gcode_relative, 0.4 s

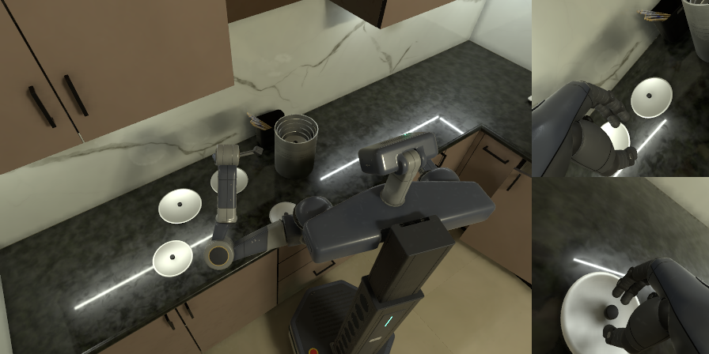R 533 -345 34, 0 0 -100, 100 -5 0, 35, tips 15 21 125, 23 72 125, 6 71 126, -10 40 66, -22 39 60. L 398 409 338, 0 0 -100, -100 0 0, 33, tips 15 -22 125, 24 -71 125, 6 -71 126, -10 -40 66, -21 -39 59. Base. Camera -465 487 1321, 63 -15 -77, -26 -97 -2

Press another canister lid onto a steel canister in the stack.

T1 G91 G1 X0.8 Y0.2 Z-8.5 A0.0 B0.0 C0.0 S20.1
T1 M100 (thumb) 0.1 5.4 -1.0
T1 M100 (index) -0.2 -4.6 0.0
T1 M100 (middle) 0.0 -6.9 -1.0
T2 G91 G1 X0.0 Y0.0 Z0.0 A0.0 B0.0 C0.0 S33.4
